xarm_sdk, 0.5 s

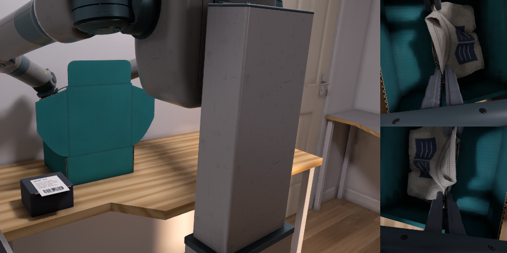R 631 -66 80, -27 23 -93, 96 -6 -29, 5. L 639 68 80, -30 -20 -93, -96 6 29, 6. Base. Camera -567 583 547, 71 -65 -27, -66 -75 6
right.set_servo_cartesian([631.3, -66.3, 80.2, -162.8, -11.9, 82.9])
right.set_gripper_position(35)
left.set_servo_cartesian([639.5, 68.0, 80.3, 162.8, -12.1, -90.1])
left.set_gripper_position(43)
base.move(0.0, 0.0, 0.0)

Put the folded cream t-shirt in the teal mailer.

right.set_servo_cartesian([661.3, -67.9, 35.1, -171.4, -12.4, 84.8])
right.set_gripper_position(27)
left.set_servo_cartesian([669.8, 66.4, 35.2, 171.4, -12.6, -92.0])
left.set_gripper_position(51)
base.move(0.0, -0.1, 0.0)
